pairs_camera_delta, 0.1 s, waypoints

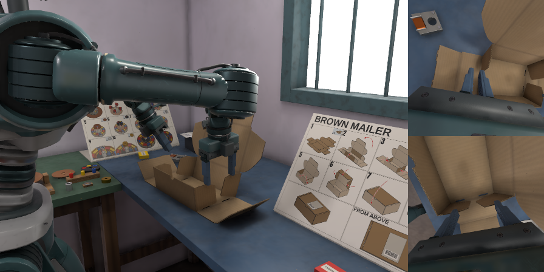R 45 115 977, 3 94 35, 79 -23 56, 82. L -128 39 1182, 48 80 36, 56 4 -83, 12. Base. Camera 451, -2 -97 -25

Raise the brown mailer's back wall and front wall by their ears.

R: position x=-7 y=+9 z=-4 rotation rx=-2.5 ry=-0.7 rz=+2.8 grip=-10 | L: position x=-46 y=-15 z=+21 rotation rx=-19.1 ry=+1.1 rz=+8.0 | base forward=+0 left=+0 turn_left=+0.0
